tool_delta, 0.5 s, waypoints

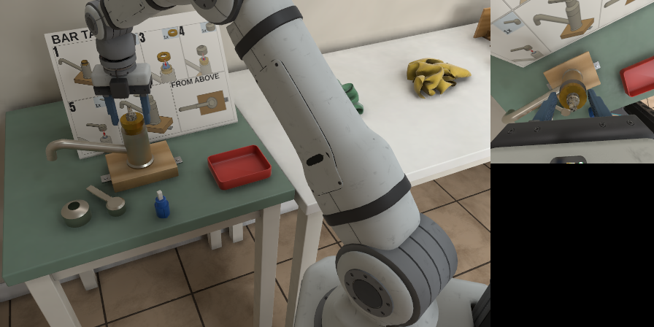R -250 536 773, 0 100 0, 100 0 4, 58. Base. Camera 687, 0 65 76, 100 0 0

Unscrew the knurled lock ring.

R499500499500500628500
